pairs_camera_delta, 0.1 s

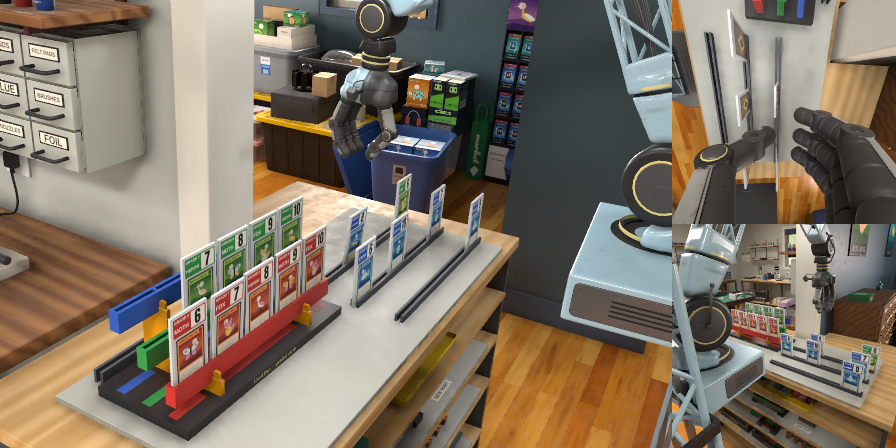R 56 -165 1515, -13 89 44, -85 -32 41, 22, tips 0 -23 175, 30 21 178, 0 22 178, -30 22 178. Base. Camera 743, 5 -91 -40

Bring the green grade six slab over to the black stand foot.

position x=+35 y=-15 z=+60 rotation rx=+0.2 ry=+0.2 rz=-0.3 grip=+1 thumb thumb_x=+0 thumb_y=+0 thumb_z=+0 index index_x=+0 index_y=+0 index_z=+0 middle middle_x=+0 middle_y=+0 middle_z=+0 ring ring_x=+0 ring_y=-1 ring_z=+0 | base forward=+0 left=+0 turn_left=+0.0
